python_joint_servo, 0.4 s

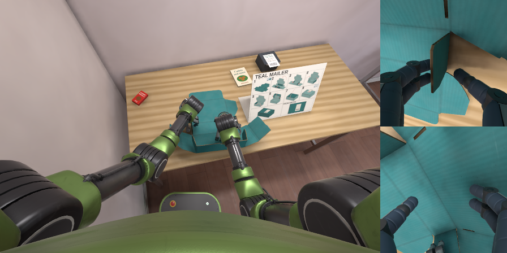R joints -12 -4 94 -20 -54 -148, 495 -165 865, 0 0 -100, -97 23 0, 76, tips 0 -47 146, 12 46 147, -12 46 147. L joints -28 23 55 -24 -88 -51, 556 -3 831, 13 -25 -96, -8 96 -26, 30, tips 0 24 146, 12 -23 147, -12 -23 147. Torso joints 762. Base. Head 0 64. Camera 96 -1 1747, 44 0 -90, 0 -100 0
right.servo_j([-0.205, -0.077, 1.645, -0.342, -0.941, -2.591])
right.gripper.move(0.076)
right.move_thumb(0.000, -0.047, 0.146)
right.move_index(0.012, 0.046, 0.147)
right.move_middle(-0.012, 0.046, 0.147)
left.servo_j([-0.483, 0.403, 0.954, -0.414, -1.533, -0.895])
left.gripper.move(0.030)
left.move_thumb(0.000, 0.024, 0.146)
left.move_index(0.012, -0.023, 0.147)
left.move_middle(-0.012, -0.023, 0.147)
torso.move(0.762)
base.move(0.000, 0.000, 0.000)
head.move(-0.001, 1.117)

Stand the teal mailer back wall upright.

right.move_index(0.012, 0.045, 0.147)
left.servo_j([-0.490, 0.423, 0.923, -0.412, -1.529, -0.877])
left.gripper.move(0.015)
left.move_thumb(0.000, 0.015, 0.146)
left.move_index(0.012, -0.015, 0.147)
left.move_middle(-0.012, -0.016, 0.147)
